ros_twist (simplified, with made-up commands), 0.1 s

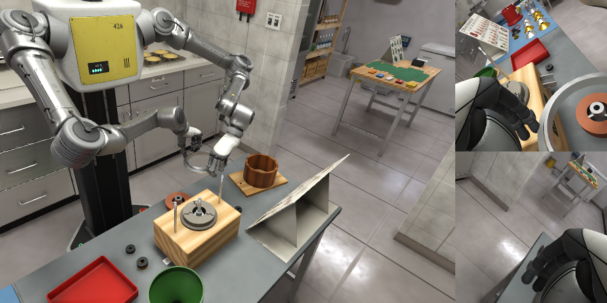R 348 186 183, 2 0 -100, -12 99 0, 35, tips 14 25 134, 26 76 135, 6 76 135, -11 43 71. L 512 186 189, -3 -2 -100, -19 98 -1, 35, tips 14 -25 134, 26 -76 136, 7 -76 135, -11 -43 71. Base. Camera 1099 -468 865, -53 64 -56, 72 69 10

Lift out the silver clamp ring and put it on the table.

right_twist: {linear: {x: 0.027, y: 0.079, z: -0.120}, angular: {x: 0.00, y: 0.00, z: 0.00}}
right_gripper: {position: 0.034}
right_thumb: {thumb_x: 0.000, thumb_y: 0.000, thumb_z: 0.000}
right_index: {index_x: 0.000, index_y: 0.000, index_z: 0.000}
right_middle: {middle_x: 0.000, middle_y: 0.000, middle_z: 0.000}
right_ring: {ring_x: 0.000, ring_y: 0.000, ring_z: 0.000}
left_twist: {linear: {x: 0.027, y: 0.071, z: -0.120}, angular: {x: 0.00, y: 0.00, z: 0.00}}
left_gripper: {position: 0.036}
left_thumb: {thumb_x: 0.000, thumb_y: 0.000, thumb_z: 0.000}
left_index: {index_x: 0.000, index_y: 0.000, index_z: 0.000}
left_middle: {middle_x: 0.000, middle_y: 0.000, middle_z: 0.000}
left_ring: {ring_x: 0.000, ring_y: 0.000, ring_z: 0.000}
cmd_vel: {linear: {x: 0.000, y: 0.000}, angular: {z: 0.00}}
